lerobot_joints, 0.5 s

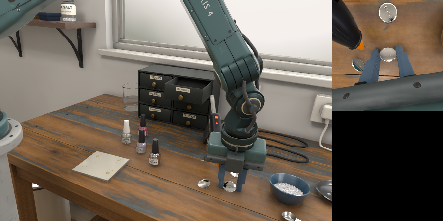R joints 58 54 98 -13 23 -66, 318 -389 14, 21 5 -98, 24 -97 0, 28. Camera -197 -491 368, 83 44 -35, 48 -88 4
{"j1.pos": 57.6, "j2.pos": 54.3, "j3.pos": 98.5, "j4.pos": -13.1, "j5.pos": 22.6, "j6.pos": -65.7, "grip.pos": 26}

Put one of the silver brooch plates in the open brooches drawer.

{"j1.pos": 55.8, "j2.pos": 43.9, "j3.pos": 101.9, "j4.pos": -14.0, "j5.pos": 28.9, "j6.pos": -62.1, "grip.pos": 0}
